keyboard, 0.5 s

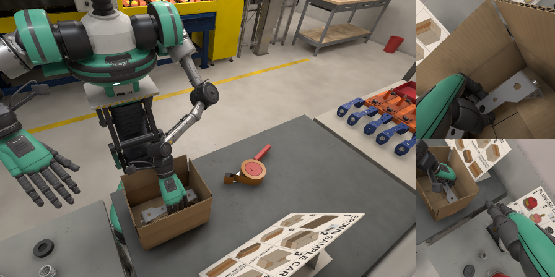R -367 473 327, -17 98 12, 79 21 -57, 29, tips 55 104 74, 27 143 97, 4 153 102, -18 147 95, -39 122 86. L -87 725 373, 0 100 0, -46 0 89, 7, tips 15 -33 124, 21 -57 125, 4 -53 124, -13 -54 121, -28 -64 109. Base. Camera 796, 5 70 71, 100 -7 0

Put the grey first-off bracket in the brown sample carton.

R> x1 L> d1 f6 x7
